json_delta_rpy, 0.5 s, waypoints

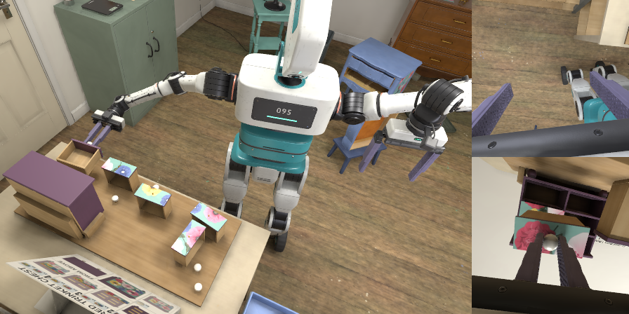R 174 -730 138, 99 -11 -4, 11 99 -9, 23. L 340 299 467, 0 0 -100, 0 -100 0, 128. Base. Camera 944 -82 1106, -65 -4 -75, -16 98 8

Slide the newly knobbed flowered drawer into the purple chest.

{"right": {"position": {"x": 23.4, "y": -9.9, "z": -64.9}, "rotation": {"roll": 4.5, "pitch": -2.5, "yaw": -8.0}, "grip": 0.00}, "left": {"position": {"x": -0.2, "y": -0.2, "z": 0.1}}}
